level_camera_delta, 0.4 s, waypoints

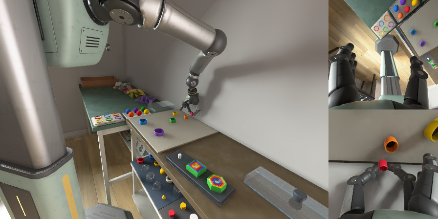R 215 386 950, 16 96 21, -67 -5 74, 13, tips 0 -17 144, 23 92 138, 0 14 146, -23 91 138. L -377 -6 886, 0 100 0, 97 0 -24, 126, tips 0 76 145, 23 -74 147, 0 -74 147, -23 -74 147. Camera 435, 2 36 93, 100 -4 0

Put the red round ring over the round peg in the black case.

R478475423501501500487t500507498i500489506m500490496r500489506 L500500499
